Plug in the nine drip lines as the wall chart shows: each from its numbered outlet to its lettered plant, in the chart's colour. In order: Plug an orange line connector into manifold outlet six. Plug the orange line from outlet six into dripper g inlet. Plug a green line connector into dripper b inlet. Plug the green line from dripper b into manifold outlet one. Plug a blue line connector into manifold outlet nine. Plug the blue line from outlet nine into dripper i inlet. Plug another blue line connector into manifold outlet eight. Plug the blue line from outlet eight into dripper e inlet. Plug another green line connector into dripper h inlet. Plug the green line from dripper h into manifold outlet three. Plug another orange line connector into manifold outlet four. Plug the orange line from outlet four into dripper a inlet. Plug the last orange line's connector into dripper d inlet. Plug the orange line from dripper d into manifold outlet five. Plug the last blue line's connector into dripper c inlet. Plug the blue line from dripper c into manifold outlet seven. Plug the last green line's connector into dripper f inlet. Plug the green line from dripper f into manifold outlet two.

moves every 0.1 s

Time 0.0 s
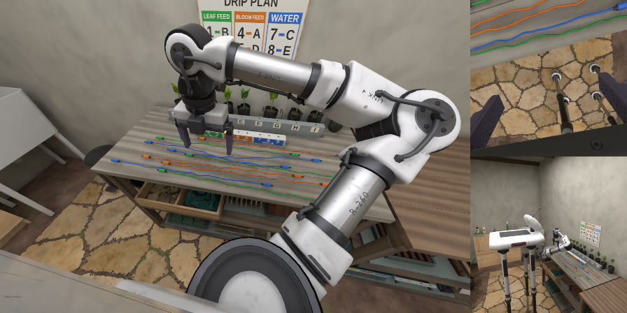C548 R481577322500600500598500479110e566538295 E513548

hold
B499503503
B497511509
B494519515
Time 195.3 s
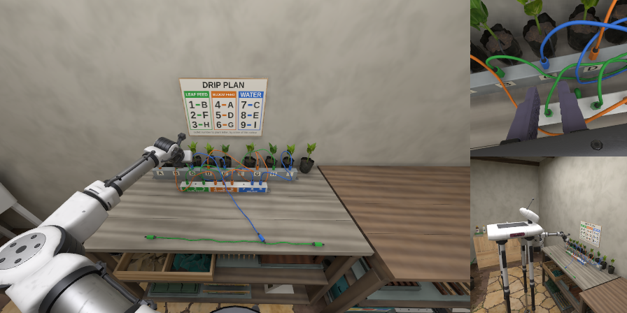C534 R439616397501578563600496504022e417577274 E500534

R538488450475494494500e505467502
R549504452472493493500e510475513
R555514456470492492500e514483523
R557518458469492492500e517490529
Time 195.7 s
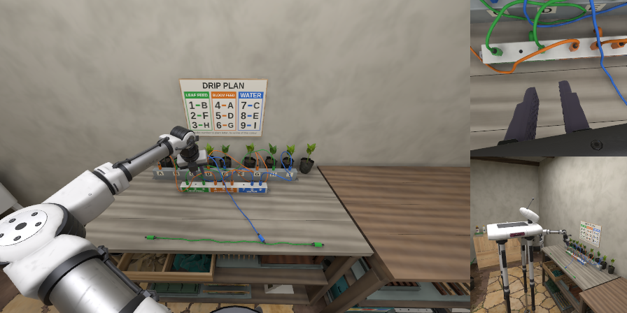C534 R460619378506596527598488518025e421566278 E500534

R557519458468492492500e519497533
R557518458468492492500e520503534
R558518458468492492500e520511534
R559517458469492492500e519515531
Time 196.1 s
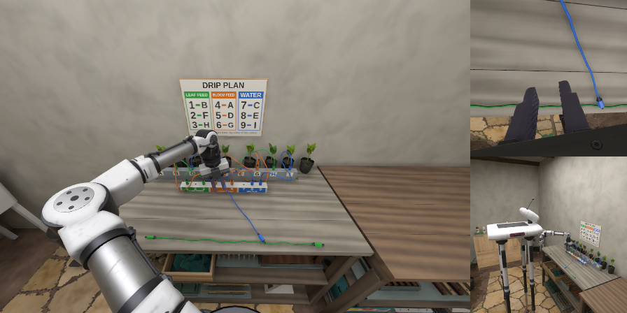C534 R485626360518597484593489535025e428566291 E500534

R559516459469493493500e519519529
R558516460471493493500e519525528
R557518461472493493500e518527524
R550522466476494494500
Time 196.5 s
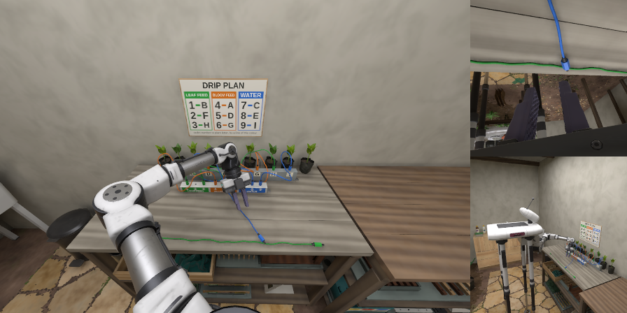C534 R510634344531580449588497548025e436575302 E500534

R538529474481495495500
R524531484488496496500
R511527493495498498500
R503518499
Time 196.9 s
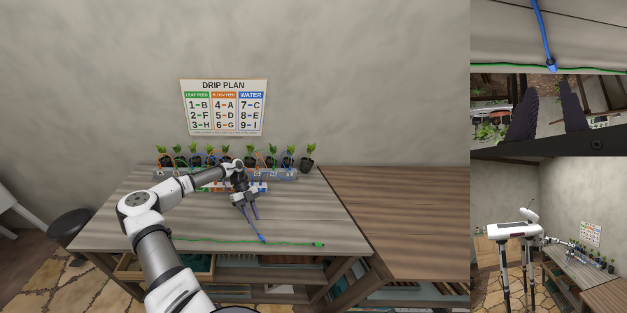C534 R518645338536571439586500552025e440587306 E500534

hold
R500502500
hold
hold
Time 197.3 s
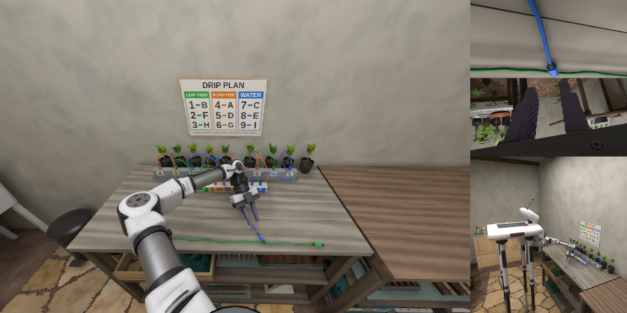C534 R518647338536571440586500552025e440589306 E500534

R506502494
R512505487500499500500e499500499
R515511483e499502499
R515515482500498500500
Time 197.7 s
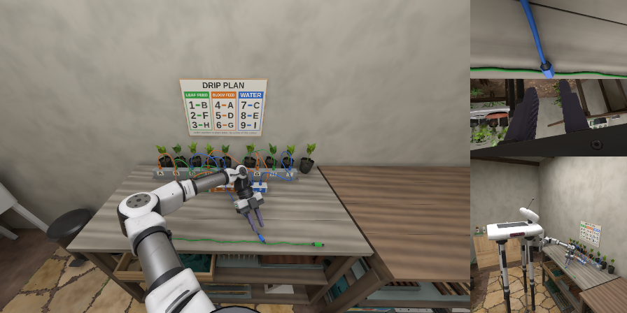C534 R524650333537571440585500553025e440589306 E500534

R512518486
R507518492
R503515496
R501510498
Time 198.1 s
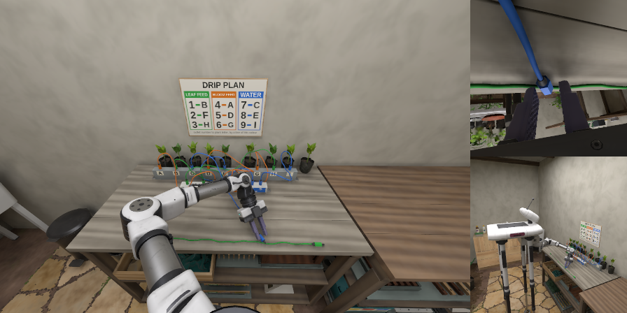C534 R526657329538571440584500553025e440593306 E500534

hold
R500501500
R500500500500500500475
hold
R500500500
hold
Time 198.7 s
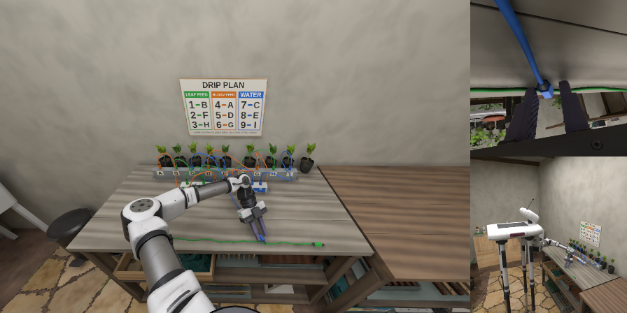C534 R526657329538571440585500553018e440594306 E500534

hold
hold
hold
R499496501
R499491502
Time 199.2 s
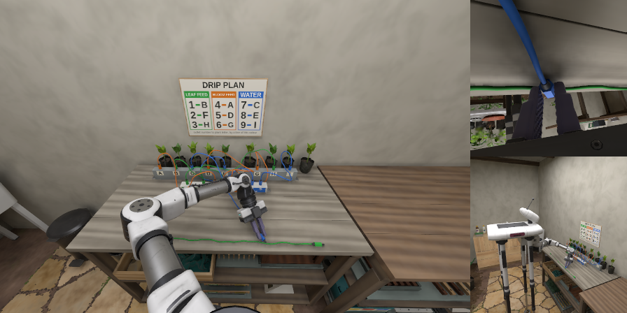C534 R526656329538571440584500553014e440594306 E500534

R498485503
R498483504e499490500
R498484504e500489501
R498488503e500491501
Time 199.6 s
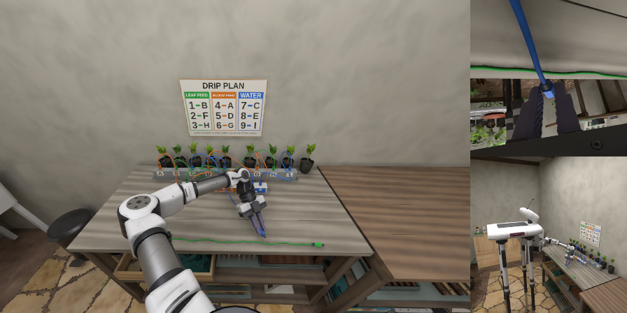C534 R525650331538571440584500553014e439590306 E500534

R499494501
hold
R500499500
hold
R500498500
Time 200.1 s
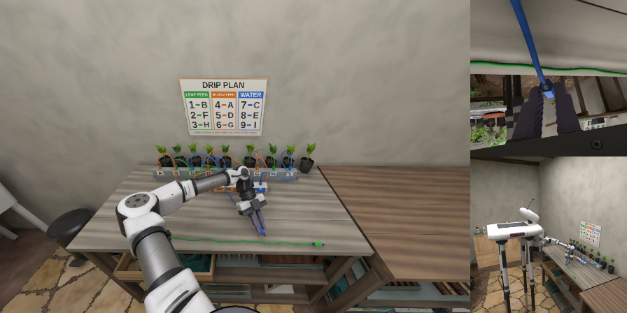C534 R525648331538571440585500553014e439589306 E500534

R500486500
R499471501501500500500
R497457507509503502500
R495450515518506505500e499455497
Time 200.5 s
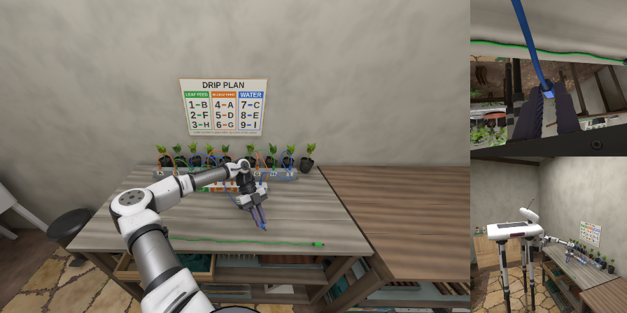C534 R525637332536574444585498552014e438582305 E500534

R491455528525507508500e503449497
R488466541530508508500e505455496
R487474547532510508500e505461494
R486477549533510509500
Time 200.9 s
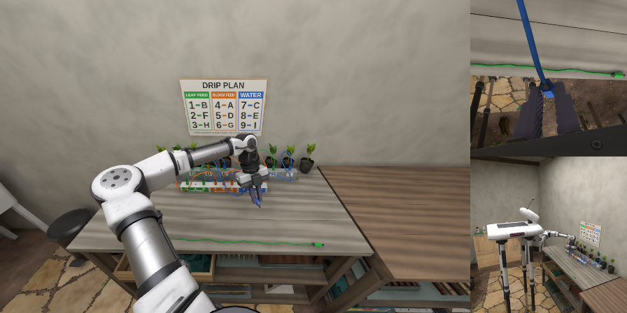C534 R520621348520595476592490538014e440563303 E500534

R487477548533509509500
R487477548533509509500e499484492
R487477549533510509500e496494493
R487481551533509509500
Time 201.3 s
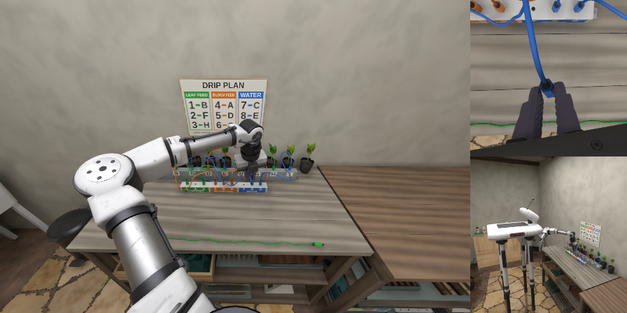C534 R514611369506597522598490519014e440555300 E500534

R488497550534509509500
R491517548533509508500
R495539538529508507500e493523503
R498554527523507505500e495533507
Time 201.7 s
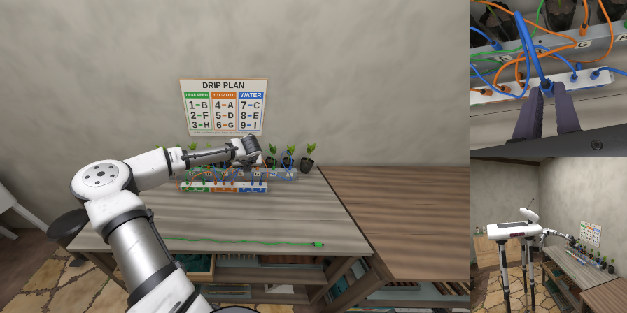C534 R509616388499578563600498504014e437560299 E500534

R501557517513505503500e498538510
R501552511e502536511
R501540507e504526509
R500526504e501516504
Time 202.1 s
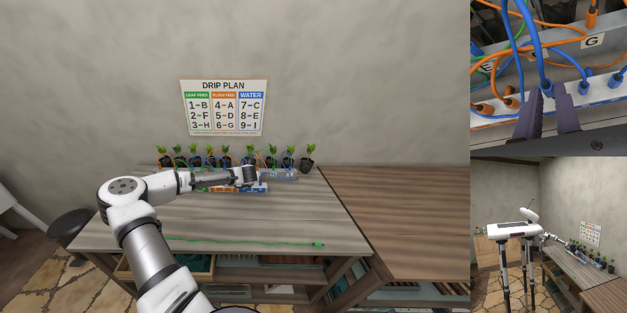C534 R509637394499570571600501500014e438574303 E500534

R500513501e501508502
hold
hold
hold
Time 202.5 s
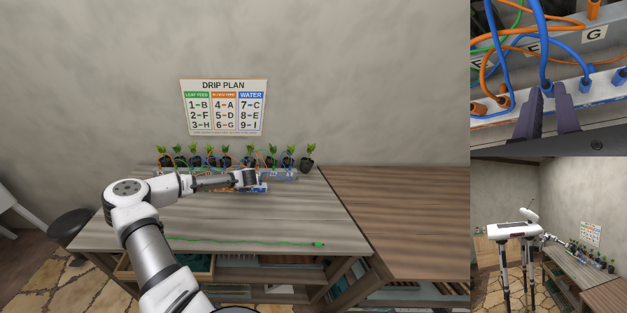C534 R509640394499570571600501500014e438575304 E500534

hold
hold
hold
hold
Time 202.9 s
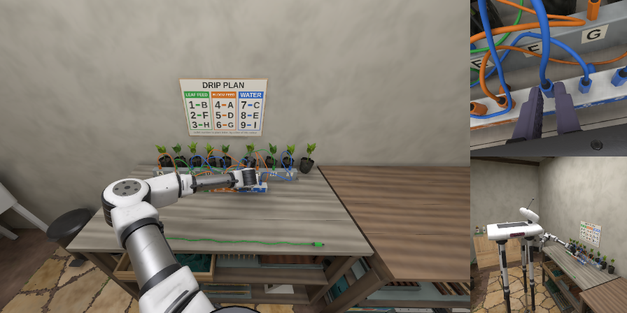C534 R509640394499570571600501500014e438575304 E500534

hold
hold
R500503502502500499500
R500505503
R500506502502500499500
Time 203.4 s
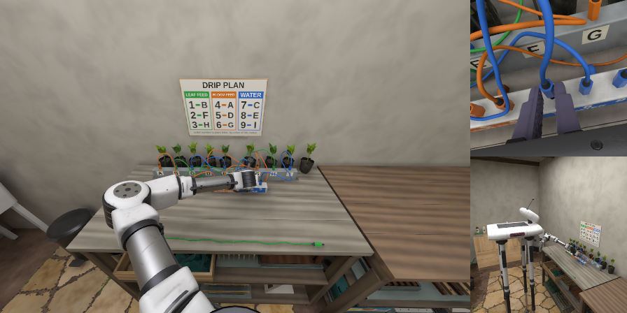C534 R509642395500569573600500500014e438577304 E500534

R500506501
R500509500
R500511500
R500508500
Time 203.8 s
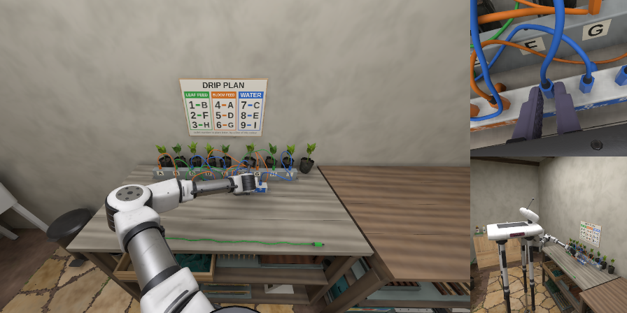C534 R509645395500568574600500500015e438580304 E500534

R500505500
hold
hold
hold
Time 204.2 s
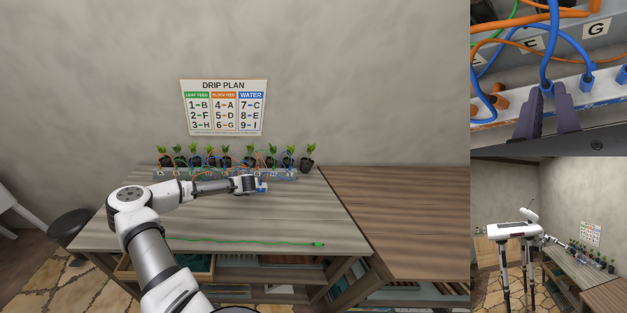C534 R509645395500568574600500500014e437581304 E500534

hold
hold
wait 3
R500506500
R500510500e502501502
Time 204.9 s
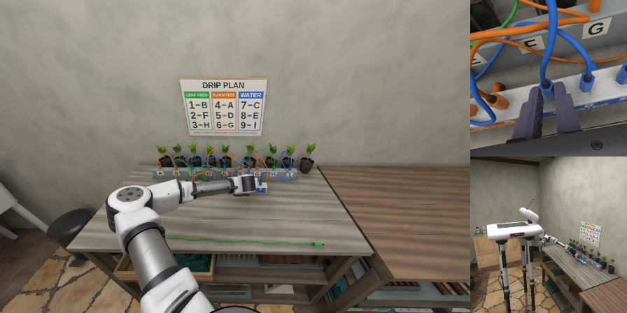C534 R509646396500567574600500500014e437581304 E500534

R500513500e502504502
R500515500
hold
R500510500
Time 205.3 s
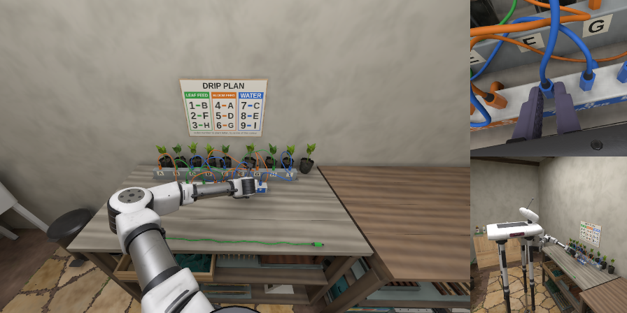C534 R509647396500566575600500500014e438583305 E500534

R500505500
R500500500
R500498500
hold
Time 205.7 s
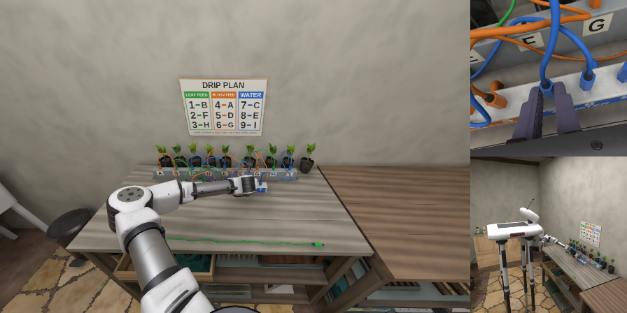C534 R509647395500568573600500500014e437581304 E500534

hold
R500498500500500500512
hold
hold
hold
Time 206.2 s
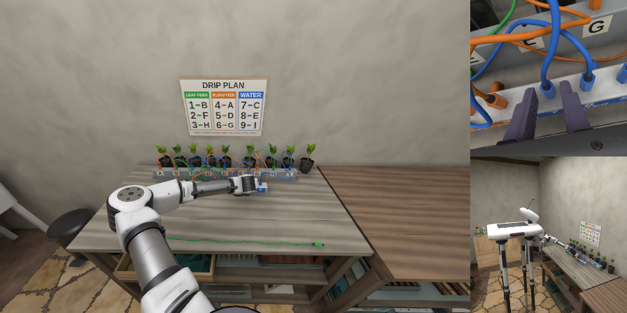C534 R509646395500568573600500500026e438581304 E500534

R500496496
R500486488e496488495
R499472479e491478489
R499460470e489470484
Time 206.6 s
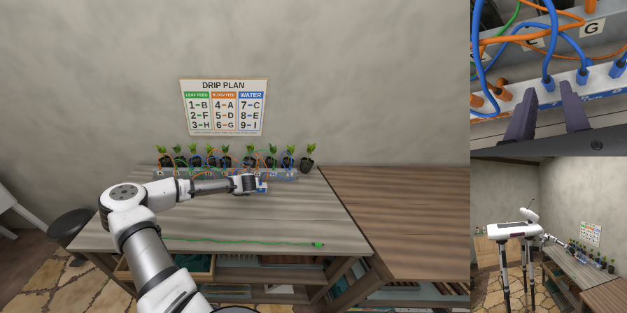C534 R509640390500568573600500500026e435576302 E500534

R501457464496496496500e489469482
R504460459488489490500
R511469458482484485500
R520482458480482482500e503492501
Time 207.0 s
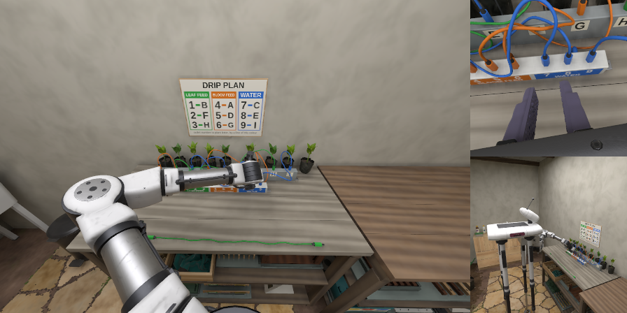C534 R512623374501578563598487515026e432565296 E500534

R527494460480482481500
R531503463480482482500
R533509466479482482500
R534511469479482481500e509520514
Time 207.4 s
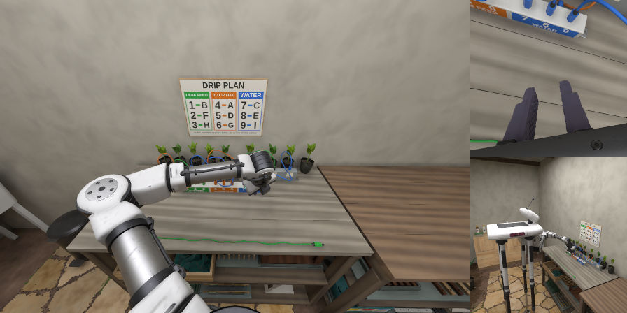C534 R525623358511591539584470546026e435570300 E500534

R534512470480481481500e506523511
R534511470480481481500e506524509
R534510470480482481500
R534509470480483481500
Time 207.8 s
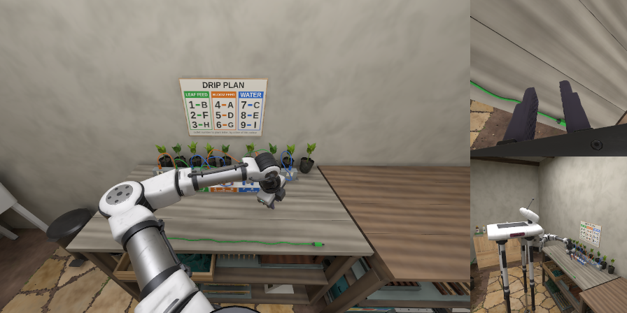C534 R540627345530594518557467575026e438579304 E500534

R535509470480483481500
R536509470480482482500
R537511470480482482500e504537499
R539513469480482481500e504539496
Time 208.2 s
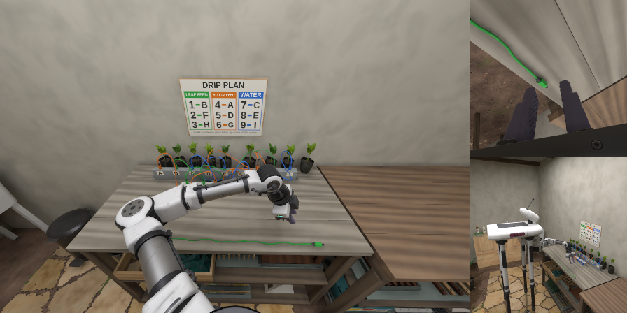C534 R555632332553585502526481595026e439595305 E500534

R535518472482483482500
R526526479485486485500
R516528487490491490500
R507525494496496496500
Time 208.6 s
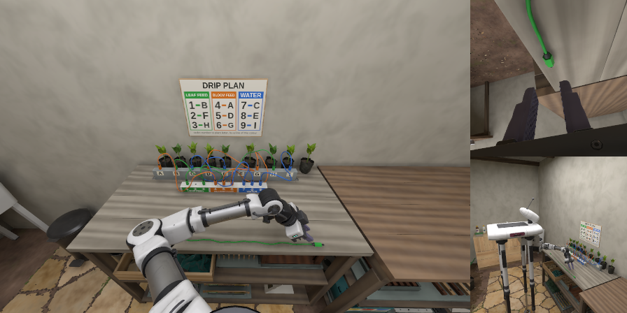C534 R567642323570571497504500600026e441613300 E500534

R501517499
R500508500
Re499498501
hold
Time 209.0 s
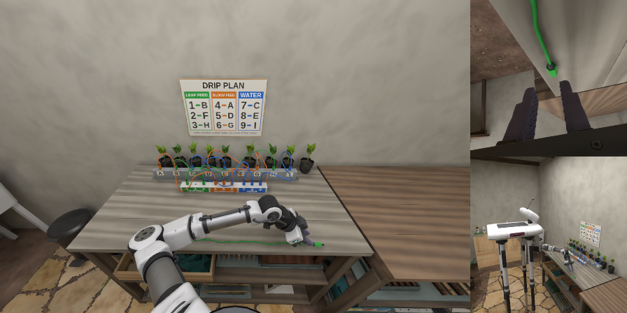C534 R568647323571571498503500600026e441616299 E500534

hold
R508503501
R517507502
R523512502
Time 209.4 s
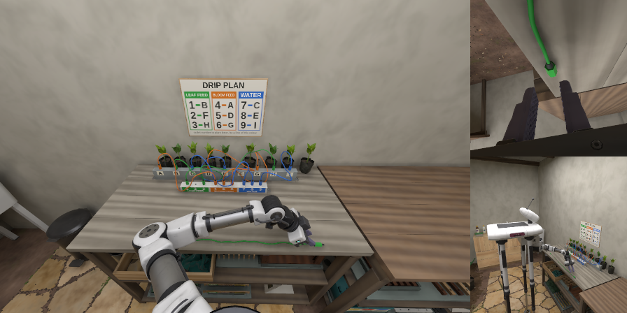C534 R571648323571571498503500600026e444616302 E500534

R524516502500499500500e520507513
R518518501
R511518500
R505515500
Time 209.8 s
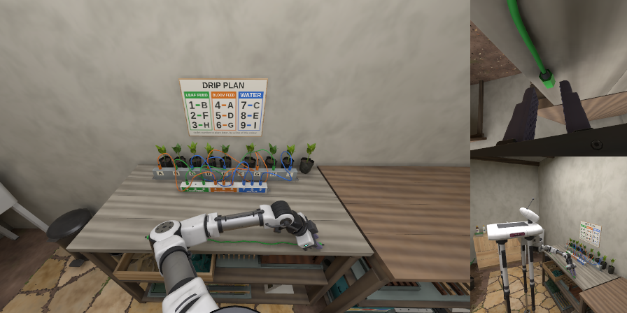C534 R579656324570571498503500600026e450620305 E500534

R502509501
R500504501
hold
hold
R500500500500500500473
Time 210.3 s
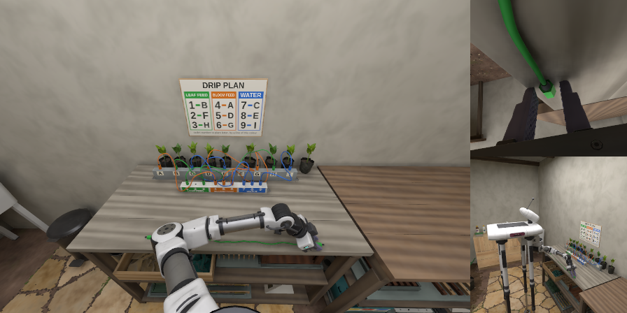C534 R580658324570571498502500600026e451622305 E500534

hold
hold
hold
hold
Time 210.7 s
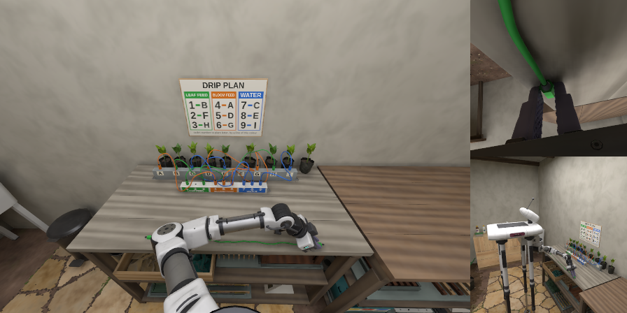C534 R580658324570571498502500600014e451622305 E500534

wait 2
R499496500
R497491500
R496486500
R496483500e495490502
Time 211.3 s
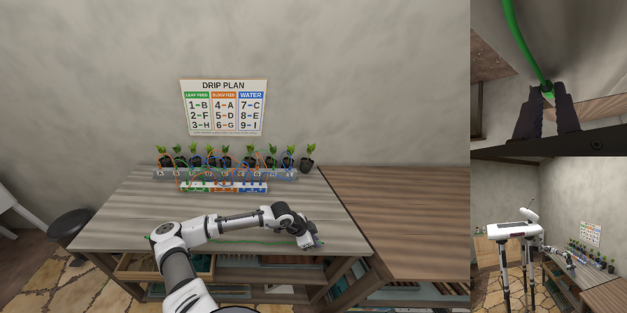C534 R579655324571571498502500600014e450620305 E500534

R496484500e496490502
R497488500e496494501
R499493500e498497501
Re499498501
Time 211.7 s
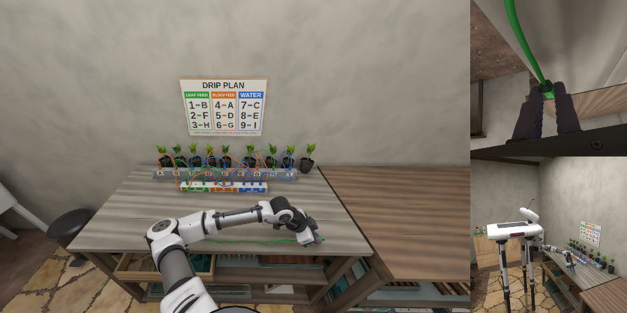C534 R577649324571571498502500600014e449617306 E500534

hold
hold
hold
R499487500
R497473502501501501500
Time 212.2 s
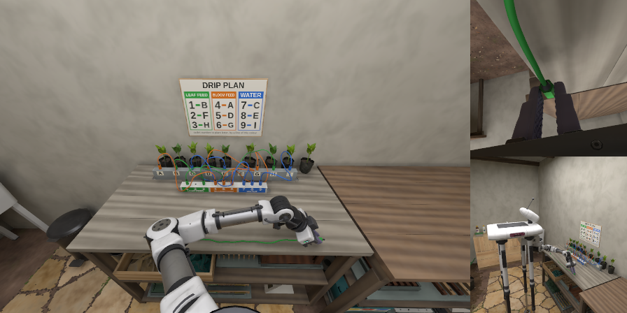C534 R577647324571571498502500600014e449616306 E500534

R486464512506506506500
R473462525512511511500e494452512
R462464535515515515500
R456469540517517517500
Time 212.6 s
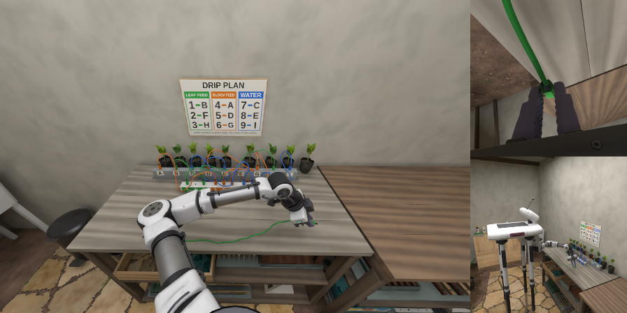C534 R567631333559580500518487598014e446599310 E500534

R454473543519519518500
R454476546520519519500e495458500
R456479548520519519500e498461499
R458481549520519519500e501465499
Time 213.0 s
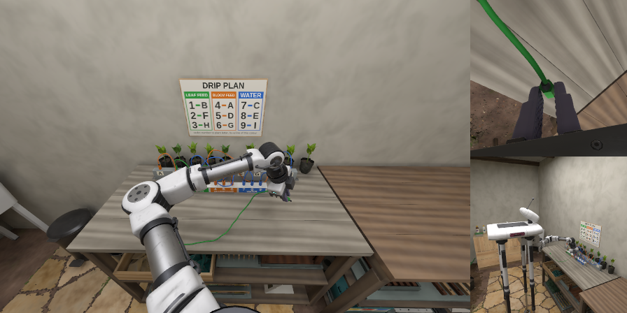C534 R547620352537592511549470582014e444581310 E500534

R460483551520519520500e502470499
R462484553521519520500e503474499
R463487554521519519500e501478497
R463488556521519519500e501482497
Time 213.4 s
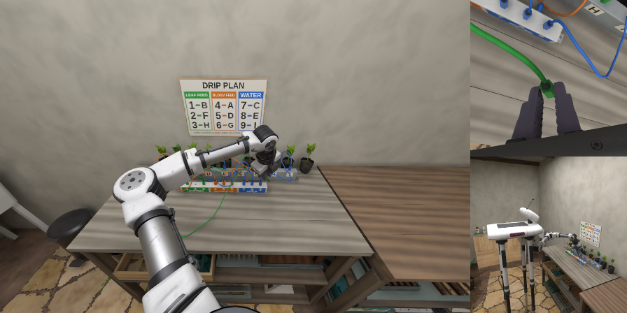C534 R530613374516594531578468553014e445570309 E500534

R463488559521519519500e500487497
R464489561521519519500e500491498
R464495562520518519500e500496499
R466504560519518518500e499504500
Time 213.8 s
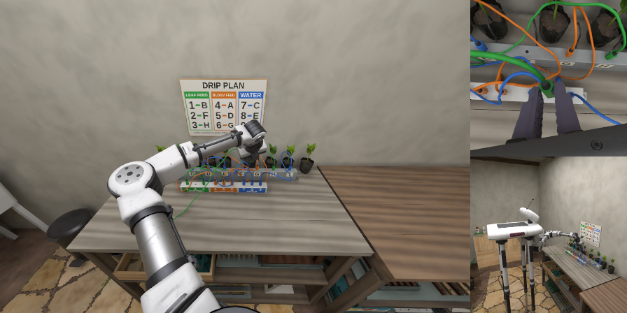C534 R514608399503584555596483521015e445566308 E500534

R473524550518516516500e496518501
R481543537516513513500e495525501
R491551522510508508500
R497548509
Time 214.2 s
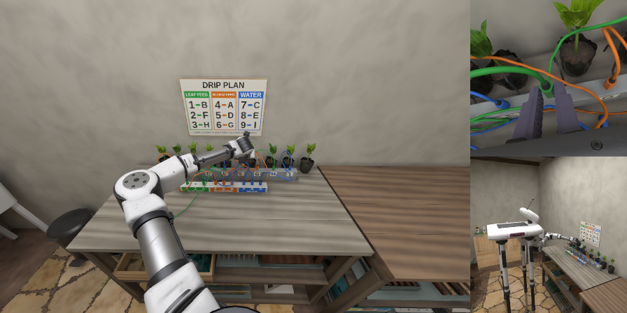C534 R505622415499571571600500501015e444574309 E500534

R500537503
R500525501
R501513500e501504501
hold
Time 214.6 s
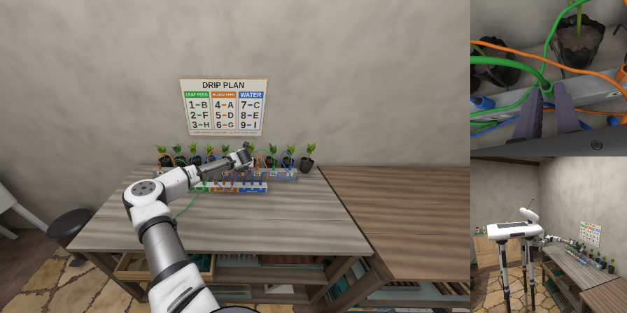C534 R505634416499570571600500500015e444581310 E500534

hold
hold
hold
hold
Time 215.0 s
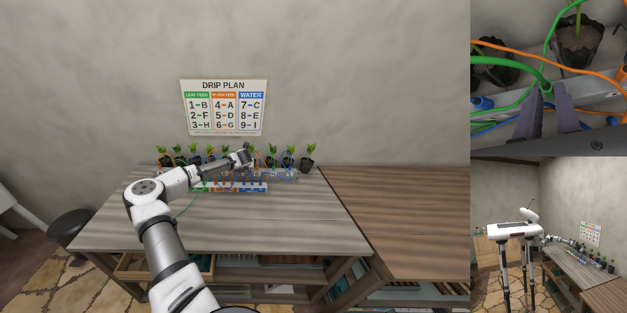C534 R505634416500570571600500500015e444581310 E500534

hold
hold
R500501504
R500502506500500499500
R500504505
